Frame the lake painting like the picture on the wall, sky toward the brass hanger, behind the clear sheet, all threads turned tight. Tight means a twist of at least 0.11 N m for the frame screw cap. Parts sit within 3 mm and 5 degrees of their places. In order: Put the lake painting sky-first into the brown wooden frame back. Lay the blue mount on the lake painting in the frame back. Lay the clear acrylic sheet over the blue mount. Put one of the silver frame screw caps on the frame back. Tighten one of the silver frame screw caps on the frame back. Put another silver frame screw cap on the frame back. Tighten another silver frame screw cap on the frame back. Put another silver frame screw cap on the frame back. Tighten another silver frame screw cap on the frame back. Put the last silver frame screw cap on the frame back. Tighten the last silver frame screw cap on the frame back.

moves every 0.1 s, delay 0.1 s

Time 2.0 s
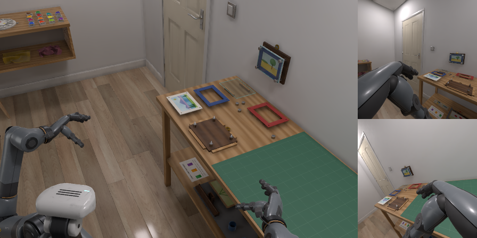C538 R559701411450548572577486563096t517487622i529606624m506607625r482607621e545752309 L406701489571566525498538407096t517513622i529394624m506393625r482393621e341754417

hold
R500498500 L500498500
R500494500e500494500 L500494500e500494500
R500489500e500488500 L500489500e500489499
R500483499e499483500 L500483500e500483499
R500479499e500479500 L500479500e500479500
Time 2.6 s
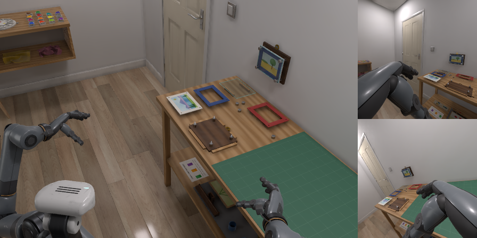C538 R559697411450548572577486563096t517487622i529606624m506607625r482607621e545750309 L406697489571566525498538407096t517513622i529394624m506393625r482393621e341751418

R500474500e502475501 L500474500e499475502
R500473500e503475501 L500473499e499475503
R500476500e501477501 L500476499e500478502
R500480500e500480500 L500479500e500480500
R500481500e499481499 L500481500e500481499
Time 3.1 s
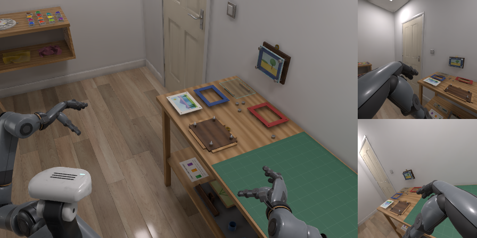C538 R559684411450548572577486563096t517487622i529606624m506607625r482607621e546737309 L406684489571566525498538407096t517513622i529394624m506393625r482393621e341739419

R500481500e500480499 L500481500e500481499
R499479500e500479500 L500479500e500480500
R500478500e500479501 L500478500e500479500
R500478500e500479500 L500479500e500479500
R500481500e499480499 L500481500e500481499
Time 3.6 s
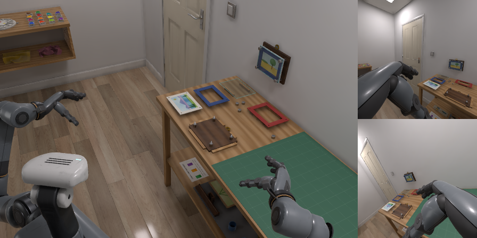C538 R559672411450548572577486563096t517487622i529606624m506607625r482607621e546726309 L406673489571566525498538407096t517513622i529394624m506393625r482393621e341727419

R500481500e499481499 L500481500e500481499
R500479500e500480500 L500479500e500479500
R500479500e500480500 L500480500e500480500
R500481500e500481500 L500480500e500481499
R500481500e499481500 L500480500e500481499
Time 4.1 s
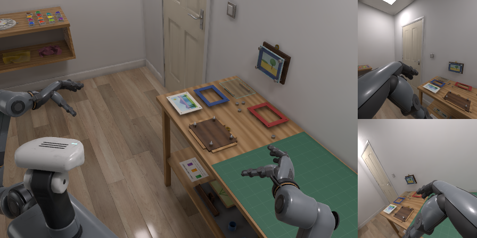C538 R559661411450548572577486563096t517487622i529606624m506607625r482607621e546715309 L406662489571566525498538407096t517513622i529394624m506393625r482393621e341716418

R500480500e499480500 L500480500e500480499
R500482499e499481499 L500482500e501482498
R500486499e497484498 L500486500e501485497
R500492500e498490499 L500492499e501491497
hold
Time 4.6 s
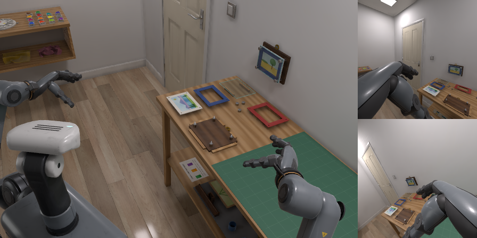C538 R559652411450548572577486563096t517487622i529606624m506607625r482607621e545705309 L406653489571566525498538407096t517513622i529394623m506393625r482393621e341706418

hold
R500499500 L500499501
hold
hold
B501500501
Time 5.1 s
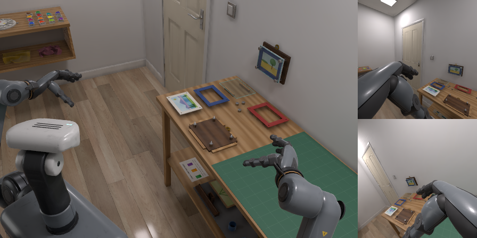C538 R559652411450548572577486563096t517487622i529606624m506607625r482607621e545704309 L406653489571566525498538407096t517513622i529394623m506393625r482393621e341706417

B504500506
B510500515
B517500525
R501501504 L500501502 B523501534
B528501542
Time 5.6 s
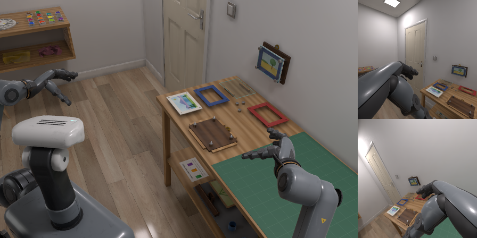C538 R558652420447548570574486566096t517487622i529606624m506607625r482607621e549704316 L402652491569566529502538407096t517513622i529394623m506393625r482393621e341706417

B533502549
B537502554
R499500501 B542502560
B546503566
L499501502 B549503572
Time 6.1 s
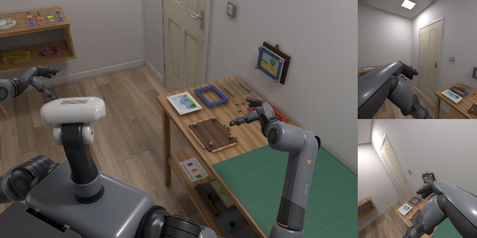C538 R551652462433548557559486580096t517487622i529606624m506607625r482607621e562704355 L384652499562566542521538410096t517513622i529394623m506393625r482393621e339706414

B552504576
R498499501 B555504577
L499500500 B556504580
B556505581
B556505582
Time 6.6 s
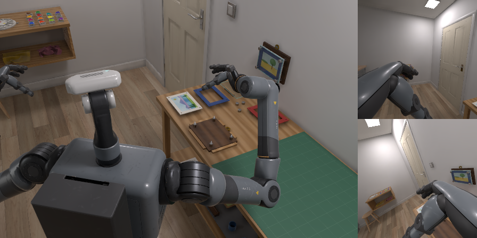C538 R526652517420548535533486593096t517487622i529606624m506607625r482607621e568704417 L355653504547566558546538420096t517513622i529394623m506393625r482393621e338706409

B556505580
B556504576
B553504575
B551504573
B548504569
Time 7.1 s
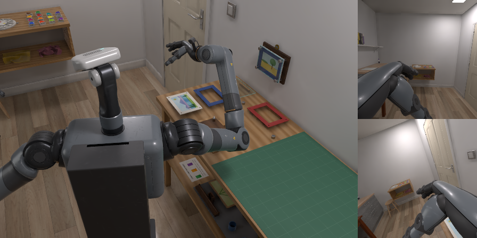C538 R485653564413548509503486599096t517487622i529606623m506607625r482607621e555704481 L326653500528566570568538437096t517513622i529394623m506393625r482393621e338706405

B544503562
B540503556
L501499499 B536503550
R502499499 B531502543
B525502534
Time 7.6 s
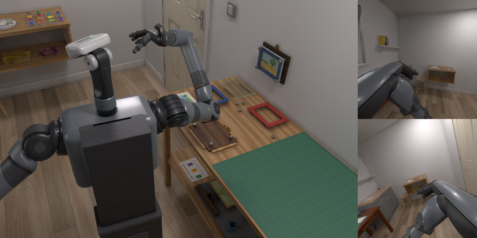C538 R446652590413548489481486597096t517487622i529606623m506607625r482607621e532704527 L306653491511566574581538455096t517513622i529394623m506393625r482393621e339706400

R502499498 L501499499 B519502526
L501499499 B513501519
B508501510
R503499499 L502499500 B505501504
B509501501
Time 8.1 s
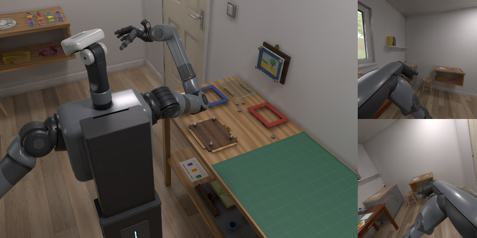C538 R432652597414548483474486595096t517487622i529606623m506607625r482607621e520704543 L299653488506566575584538461096t517513622i529394623m506393625r482393621e339706400

B519501501
R498501502 B531501500
B542501496
B552500492
L499501503 B559500492
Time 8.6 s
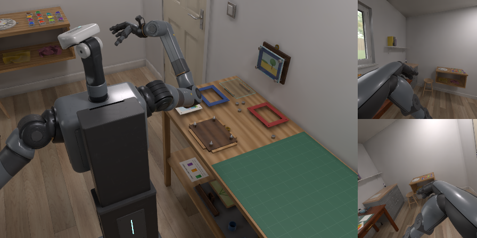C538 R423652610414548482472486595096t517487622i529606623m506607625r482607621e513704555 L292652499504566575585538462096t517513622i529394623m506393625r482393621e334706409

B563499492
B565499493
B565499494
B563499496
B559499496
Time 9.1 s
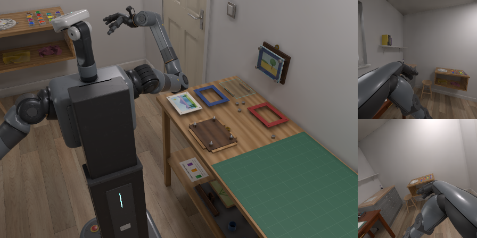C538 R409652642414548482473486595096t517487622i529606623m506607625r482607621e499704586 L277653532505566575584538461096t517513622i529394623m506393625r482393621e319706441

B553499496
B544499497
B534499498
B523499499
B511499499
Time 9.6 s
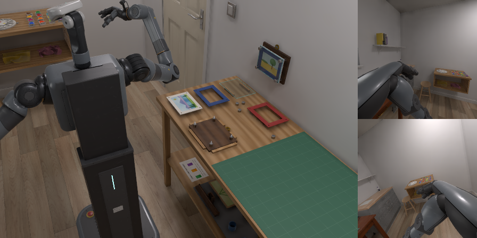C538 R399653664414548483473487595096t517487622i529606623m506607625r482607621e488704609 L267653555505566575584537461096t517513622i529394623m506393625r482393621e307706465

B503499498
B501499494
B502499488
B504499479
B506498471
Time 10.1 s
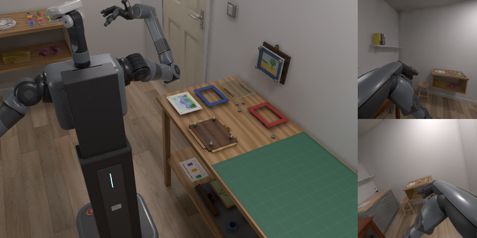C538 R403652665413548486476486596096t517487622i529606623m506607625r482607621e489704610 L267652560507566575583538459096t517513622i529394623m506393625r482393621e305706471

R501501501 L501500503 B508498464
R502500500 B509498459
B510498454
R501500500 B512498449
B513498443
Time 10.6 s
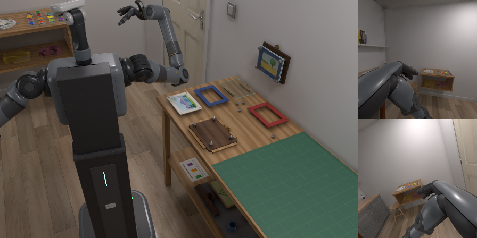C538 R425652669412548499491486599096t517487622i529606623m506607625r482607621e500704602 L274653587519566573575538446096t517513622i529394623m506393625r482393621e298706490

B513498439
L501500501 B514498434
B515498430
B516498426
R501500500 B516497424
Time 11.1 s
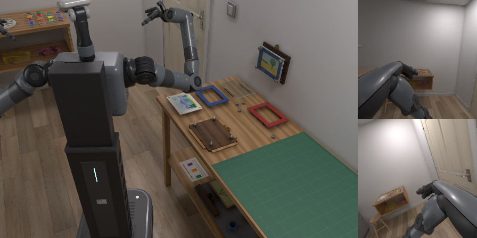C538 R460652668415548521516486598096t517487622i529606623m506607625r482607621e515704585 L294653627537566566559538429096t517513622i529394623m506393625r482393621e292706526

B517497421
B517497421
B517497420
B517497419
B517497418
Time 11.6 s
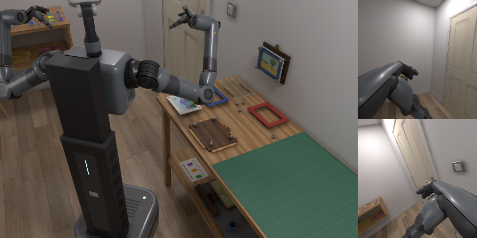C538 R502652655425548546546486588096t517487622i529606623m506607625r482607621e528704559 L330653667555566551535538414096t517513622i529394623m506393625r482393621e297706571

B517497419
B517497420
B517497422
B516497426
B515497429
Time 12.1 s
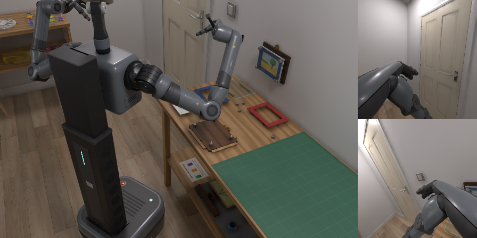C538 R538652629444548567571486569096t517487622i529606623m506607625r482607621e533704529 L379653694568566531506538407096t517513622i529394623m506393625r482393621e318705614

B514497433
B513497436
R500500500 B512497441
B511497445
B510497449
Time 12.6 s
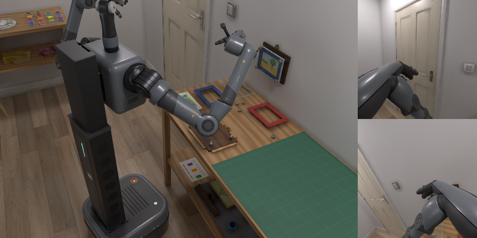C538 R560652600463548580586486548096t517487622i529606623m506607625r482607621e529704504 L423653704574566512482538409096t517513622i529394623m506393625r482393621e344705643

B509497454
R499499500 B508497459
B506498465
L498500500 B505498471
B504498476
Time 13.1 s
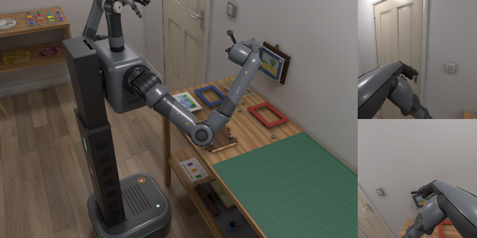C538 R570652580476548585593486534096t517487622i529606623m506607625r482607621e523704489 L451653704575566500467538413096t517513622i529394623m506393625r482393621e365705657

R499500501 B503498481
L499500500 B501498488
R499500501
hold
R499499500
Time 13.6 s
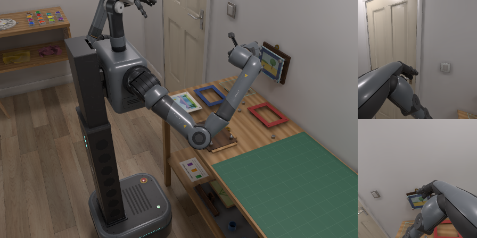C538 R571652575480548585594486530096t517487622i529606623m506607625r482607621e521704485 L458653703575566497464538415096t517513622i529394623m506393625r482393621e371706661

hold
hold
hold
hold
hold
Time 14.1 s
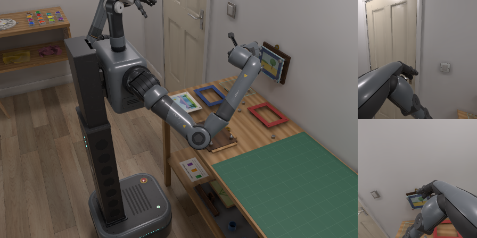C538 R571652574480548586595486530096t517487622i529606623m506607625r482607621e521704485 L458653703575566497463538415096t517513622i529394623m506393625r482393621e371706661

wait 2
Lt501500500i500499500 B500500500
Lt524485503i501493497m500495499r500499500
Lt552456495i502478487m500484496r499490497
Lt559426476i504469479m500468489r498480491
Lt531411457i503471477m500466485r497475486
Lt492422456i502483485m500472482r497475481
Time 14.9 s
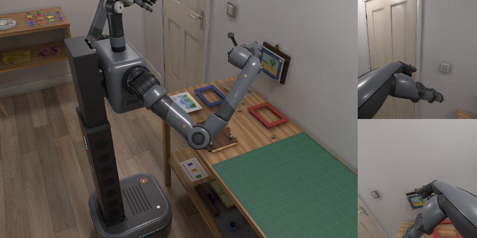C538 R571652574480548586595486529096t517487622i529606623m506607625r482607621e520704485 L458653703575566497463538415082t567475618i531377615m506376621r481383618e372706661

Lm500487489
Lt485482489i501495495m500494493r499491491
Lt490494498i501494493m500497496r499495495
Rt501501500i500501500 Li501495494
Rt524515503i501507497m500505499r500501500
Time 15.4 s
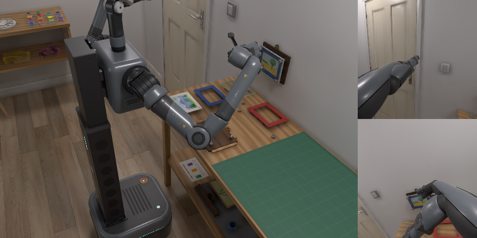C538 R571652574480548586595486529096t517487622i529606623m506607625r482607621e520704485 L458653703575566497463538415028t562399574i533360600m506349603r478357598e372706661

Rt552544495i502522487m500516496r499510496 Lt499499500i500500499
Rt559573476i504531479m500532489r498520491
Rt531589457i503529477m500534485r497525486 Li500500499
Rt492578456i502517485m500528482r497525482 Lt501500500i500496495
Rm500514487 Lt499500500
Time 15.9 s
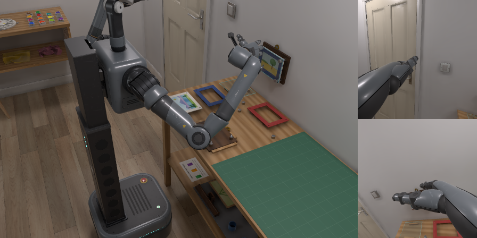C538 R571652574480548586595486529063t582555602i532632608m506638615r480626613e520704485 L458653703575566497463538415026t559397574i533362602m506347601r478356597e372706661

Ri501505495m500507492r499510490
Rt490506498i501506493r499505495 Lt500500499
R501501500t496502499i501505494 L502501499499500500500t498499500
R504504501500500502500t499501500 L507502498494500499500
R508509502499500505500t499501500i500500499 L514504497489501498500
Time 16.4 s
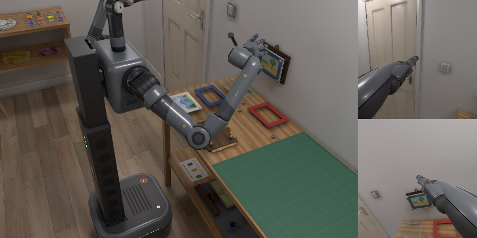C538 R571652574480548586595486529028t559603574i533641599m506653602r478644597e520704485 L459653703575566497463537415027t560398574i533360600m506347601r478356597e372706661

R511513504498500507500 L521507495485501497500
R514516505498500509500t501500500i500500499 L527509493481501496500
R517519505498500511500t500500499i500504495 L533511491476501495500
R519522506498500512500t499500500 L537512489473502494500
R518523507497499512500 L541514486470502495500
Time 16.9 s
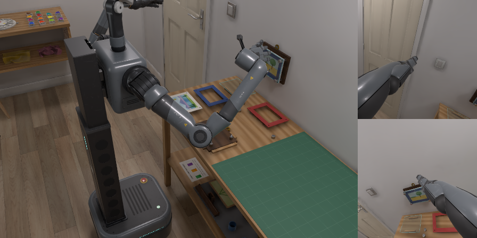C538 R578660576473547584595501530027t560603574i533638602m506653602r478644597e522703486 L471657699579557475463511408026t558397574i533360600m506347601r478356597e374703665

R515524509496499512500t494502501 L544514482469501497500
R511523511496498511500t498501500 L545513478469500499500
R507521513496498510500 L546512473469501501500
R502519515495497509500e507499514 L547511468470501503500
R497519516495496508500 L547511463471500505500
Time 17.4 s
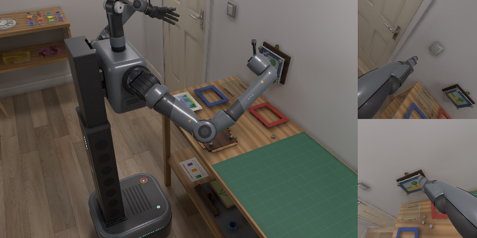C538 R584672581461545580592523532026t557604574i533640600m506653602r478644597e526701491 L495663687579531448461460417027t558397574i533360600m506347601r478356597e383699674

R495518516495495508500 L545511459473499508500e529482520
R493517515494495507500 L542510456475499510500e533481519
R491515515494495506500 L538509452478499512500e536479518
R490515515494495506500 L534509449480498513500e539480515
R489515515494495506500 L530510447483497515500e544484512
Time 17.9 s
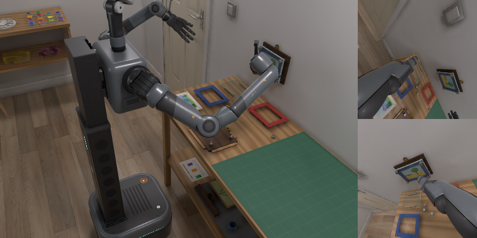C538 R581682590447546571584540537027t558603574i533640600m506653602r478644597e529701498 L518668664576515437472420447027t558397574i533360600m506347601r478356597e400688684

R487514515493495505500 L526511445485496516500
R485514514493494504500 L521513442488494517500
R483513514493494504500 L516515441491493518500
R481513514492493505500 L510517440495491518500
R478513514492492504500 L504520441498489519500
